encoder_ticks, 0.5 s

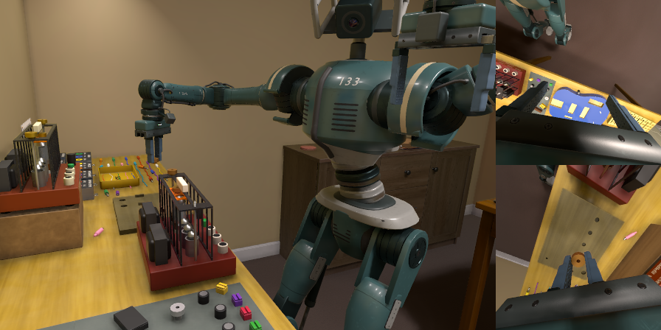R joints 65 78 -60 102 -94 96 -97, 411 -435 177, 0 -1 -100, 87 49 0, 24. L joints 23 126 11 123 -42 99 -148, 252 332 408, 0 0 -100, 0 100 0, 110. Torso joints 419. Base. Camera 767 612 437, -54 -80 -25, -83 56 2
2788,2937,1363,3208,977,3143,946,24,2310,3479,2170,3444,1570,3169,370,110,419,0,0,2048

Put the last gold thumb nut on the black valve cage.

2890,2769,1352,3271,995,3255,1139,0,2310,3478,2170,3444,1570,3169,370,110,419,0,0,2048
